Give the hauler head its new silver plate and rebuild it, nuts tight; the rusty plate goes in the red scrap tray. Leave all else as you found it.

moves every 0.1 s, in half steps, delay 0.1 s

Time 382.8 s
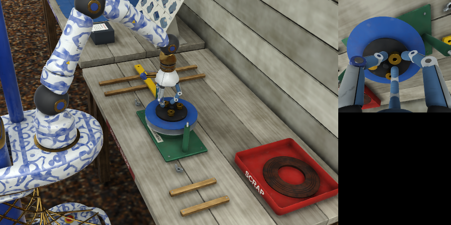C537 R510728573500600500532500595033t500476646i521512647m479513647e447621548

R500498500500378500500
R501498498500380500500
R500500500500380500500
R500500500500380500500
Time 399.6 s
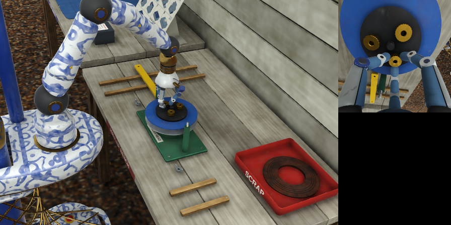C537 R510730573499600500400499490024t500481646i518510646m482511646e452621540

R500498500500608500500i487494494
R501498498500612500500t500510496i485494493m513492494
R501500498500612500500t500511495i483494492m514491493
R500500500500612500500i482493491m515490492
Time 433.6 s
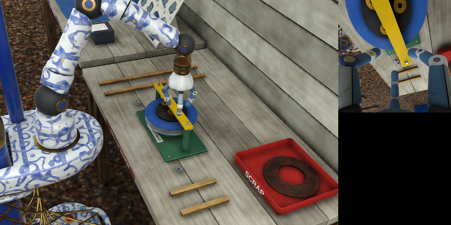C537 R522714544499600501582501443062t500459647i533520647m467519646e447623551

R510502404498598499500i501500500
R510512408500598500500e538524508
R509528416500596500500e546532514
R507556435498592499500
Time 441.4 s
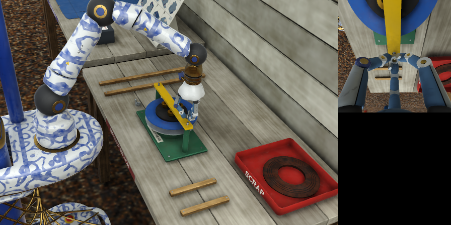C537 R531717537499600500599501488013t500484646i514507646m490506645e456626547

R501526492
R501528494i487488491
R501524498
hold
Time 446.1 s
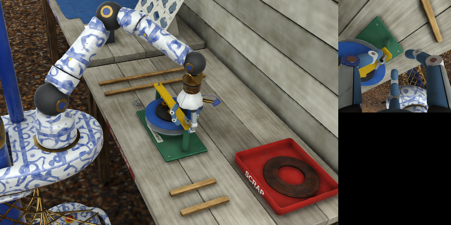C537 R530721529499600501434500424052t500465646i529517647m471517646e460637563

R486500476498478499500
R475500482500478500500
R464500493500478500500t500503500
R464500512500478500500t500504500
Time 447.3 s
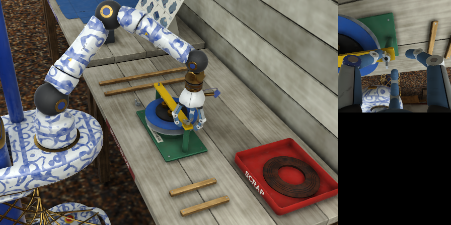C537 R533721532499600500478500403052t500465647i529517647m471517646e460635560

R494500454501478498500
R475500467500478500500t500503499
R462500487500478500500t500505499
R462500512500478500500t500505499
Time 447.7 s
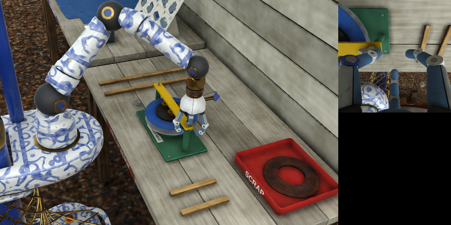C537 R530721524499600500495500400053t500464647i529517647m471517646e460632555

R472500534500478500500
R493500545500478500500t500501500
R515502546499478502500t500498501
R536502533499478502500
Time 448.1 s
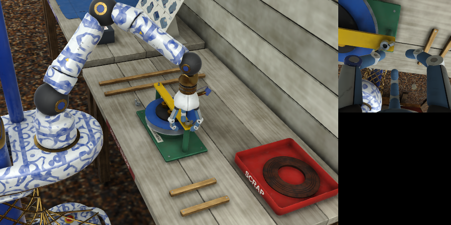C537 R528721531499600500511500401048t500471645i529517647m471517646e456630556

R551502514500478500500t500495502
R552500492501478498500t500495501
R540500470501478498500t500498501
R519500458500480500500
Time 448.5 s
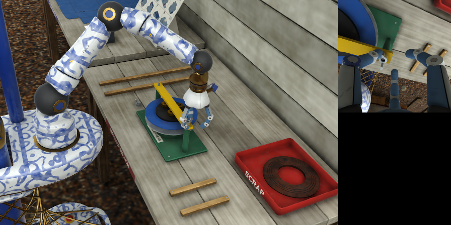C537 R537722531499600500527500404054t500463647i529517647m471517646e464635554

R497500457500480500500
R476500470500478500500t500504499e488486488
R459500484500478500500t500505499e473478497
R459498508501478498500t500503499
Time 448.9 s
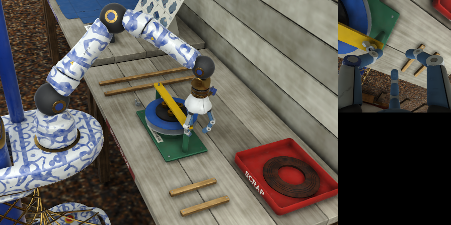C537 R535722525499600500540501408052t500465647i529517647m471517646e464634551

R470500533500478500500
R491500546499478502500t500498500
R511500549499476502500
R533502539500478500500t500496501
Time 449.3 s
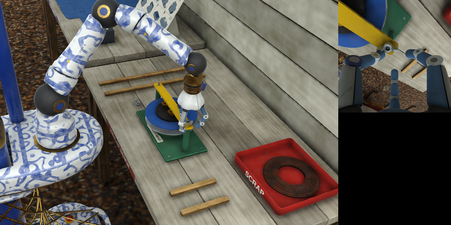C537 R531721531499600500554501416049t500469646i529517647m471517646e459630552

R548502521500478500500t500496501
R549500498500478500500t500497500
R542500475501480498500
R522500461501480498500
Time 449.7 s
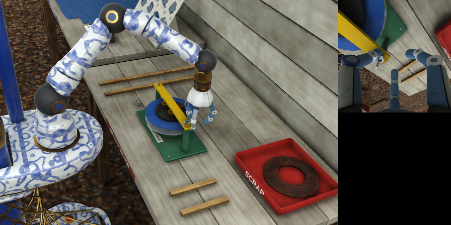C537 R540722534499600500567501426054t500462647i529517647m471517646e464634553

R498500460500478500500t500505499
R477500468500478500500t500506499
R458500481500478500500t500505500
R457500509500478500500t500501500
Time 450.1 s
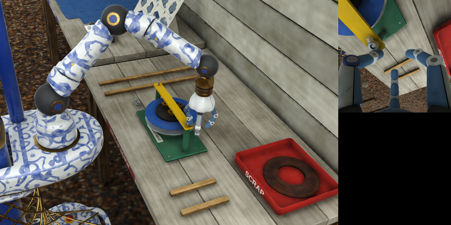C537 R539722527499600500578501437051t500467646i529517647m471517646e466634548

R466500533500478500500t500498501
R484500546500478500500
R508500552500478500500t500495501
R521500542500478500500
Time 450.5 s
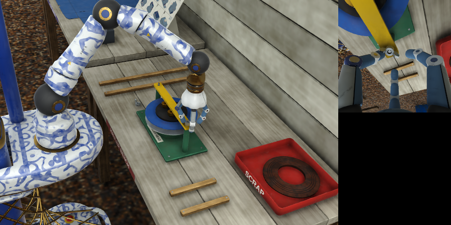C537 R534722534500600500587501451050t500469646i529517647m471517646e460629549

R525502527500478500500t500497501
R523500512500478500500
R516500507500478500500e511512505
R509500504500484500500
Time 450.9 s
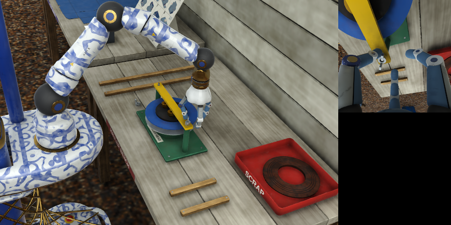C537 R538722539499600500594501466054t500463648i529517647m471517646e463632550

Rt500503499
R482502496t500505499
R451504491
R448504488t500503499
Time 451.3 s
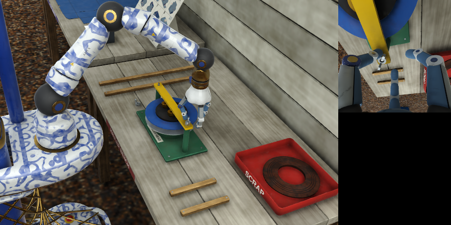C537 R536723539499600500596501471052t500465647i529517647m471517646e462632550

R473506488
Rt500499500
Rt500499500
hold
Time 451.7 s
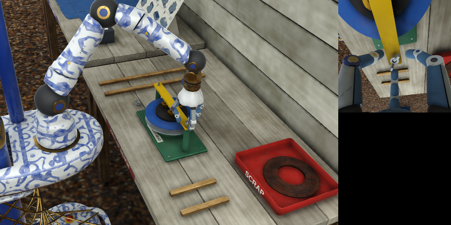C537 R531723537499600500596501471051t500466646i529517647m471517646e458628549

hold
hold
R500500500500502500500t500505500i496497500m504498500
hold
R500500500500504500500t500505500i496497500m504498500
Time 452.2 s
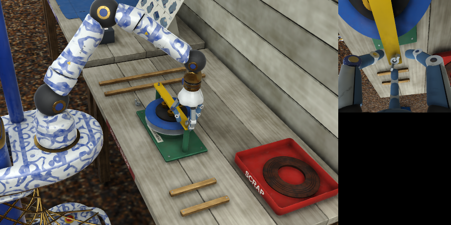C537 R531723537499600500595501470045t500470646i527515647m473515646e458628549

Rt500505500i496498500m504498500
R500500500500504500500t500504500i496498500m504498500
Rt500504500i496498500m504498500
R500500500500502500500t500504500i496498500m504498500
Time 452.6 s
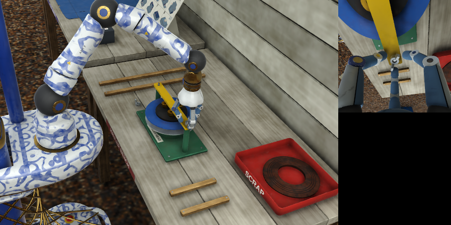C537 R531724537499600500595501467036t500474646i523513647m477513646e458628549

R500500500500504500500t500504500i496498500m504497500
Rt500504500i496498500m504497500
R500500500500504500500t500504500i496498500m504497500
Rt500504500i496497500m499500500
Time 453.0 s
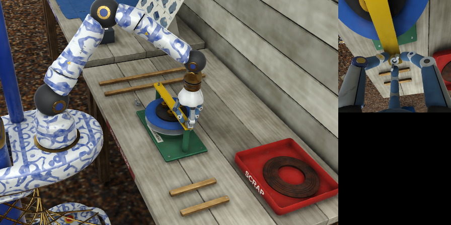C537 R531724537499600500594501465027t500479646i518511647m481511647e458628550

R500498500500504500500t500504500i496497500
Rt500504500i495497500
R500500500500506500500t500505500i495498500
R500500500500526500500t500502499i497499498m504497498
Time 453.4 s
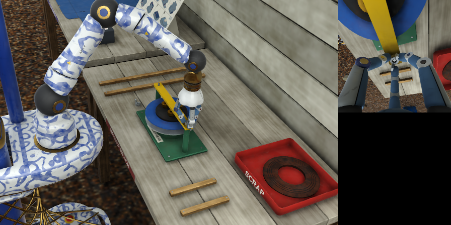C537 R531723537499600500593501463022t500483647i514508647m480512647e458628550

R500500500500546500500t500506497i491495495m510493496
R500500500500556500500t500511494i485492491m516489492
R498498499500558500500t500509496i489494494m512491494
R498498499500556500500m508491495
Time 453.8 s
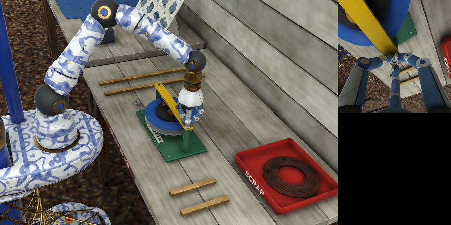C537 R531724537499600500576501435015t500485646i512507646m487511645e458629552

R499498497500556500500t500510495i488493493m501492498
R498498499500558500500t500512494i486492492m502491498e498510523
R498498499498558499500t500513493i485491490m504490496
R498498499498558499500i486490490m504490496
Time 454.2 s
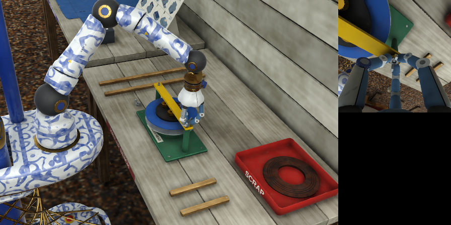C537 R531724537499600500543501410014t500485646i512507646m488510644e458631555

R498498499500558500500i486490491
R498498499500558500500m504489496
R496498498500558500500
R496498500500558500500i487492492m501486497
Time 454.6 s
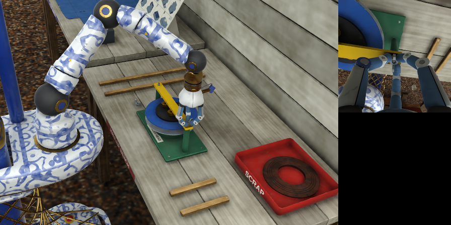C537 R531724537499600500502500400013t500485646i512505645m489512644e458634559

R497498501500556500500
R497498501500542500500i487494492m499485497
R497498501500528500500
R500500500500496500500
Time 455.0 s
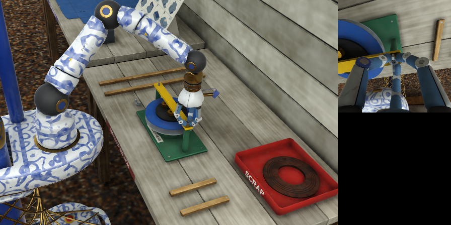C537 R531724537499600500469500405013t500484646i512504645m490512644e459635562

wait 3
R497498501
Rt501511495i491496495m501489497
Rt500504498i496498498m500496499
R497498501500498500500t500499500i501500500m499500500
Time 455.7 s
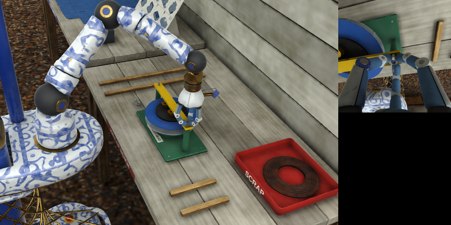C537 R531724537499600500472500404014t500484646i511504645m489512644e459635562

Rt500499500i501501500
R499498502498496499500t500498500i501501499m497500500
Ri501501499m496500500
R500498500500496500500t500495500i505503500m493501501
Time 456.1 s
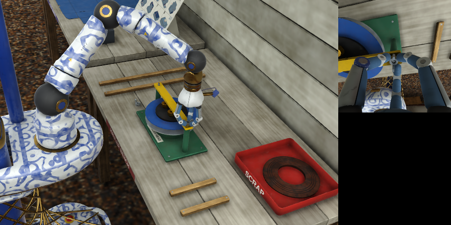C537 R531724537500600500474500403018t500482646i513506645m489514644e458635562

Rt500490500i511508501m485504502
R498500499499496502500t500486500i514510501m478507502
Ri511508501m478506501
R499496502500494500500m489502501
